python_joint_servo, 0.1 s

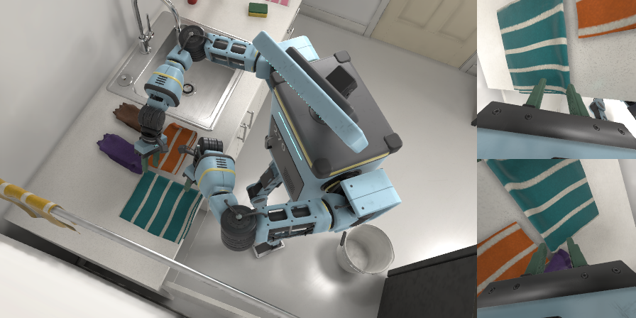R joints 91 46 -98 96 88 -51 -71, 520 -174 988, 26 39 -88, 80 42 42, 40. L joints 99 -3 -107 96 69 -85 40, 397 -58 982, 38 14 -92, -81 -43 -40, 41. Torso joints 521. Base. Camera 472 400 2173, -21 -38 -90, -94 34 7
right.servo_j([1.586, 0.798, -1.702, 1.672, 1.541, -0.894, -1.243])
right.gripper.move(0.040)
left.servo_j([1.720, -0.046, -1.871, 1.680, 1.213, -1.478, 0.695])
left.gripper.move(0.041)
torso.move(0.521)
base.move(0.000, 0.000, 0.000)

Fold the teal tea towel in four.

right.servo_j([1.602, 0.783, -1.711, 1.695, 1.493, -0.923, -1.043])
left.servo_j([1.728, 0.006, -1.864, 1.682, 1.231, -1.404, 0.511])
